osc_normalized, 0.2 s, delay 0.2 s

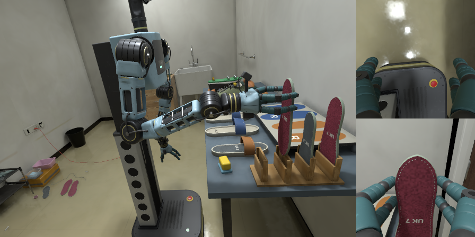R 542 -342 1089, 100 1 0, 1 -100 0, 59, tips 18 -37 131, 19 39 131, -19 39 131, -19 -37 131. L 14 275 496, 16 24 -96, 99 -7 14, 112, tips 19 66 131, 19 -66 131, -19 -66 131, -19 66 131. Base. Camera 309 -915 1281, -15 92 -37, 98 11 -14

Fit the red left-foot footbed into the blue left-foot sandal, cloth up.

[-0.128, 0.270, 0.116, -0.093, -0.032, 0.291, 0.21, 0.000, 0.000, 0.000, 0.000, 0.000, 0.000, 0.000, 0.000, 0.000, 0.000, 0.000, 0.000, 0.000, 0.000, 0.000, 0.000, 0.000, 0.000, -1.00, 0.000, 0.000, 0.000, 0.000, 0.000, 0.000, 0.000, 0.000, 0.000, 0.000, 0.000, 0.000, 0.000, 0.000, 0.000]
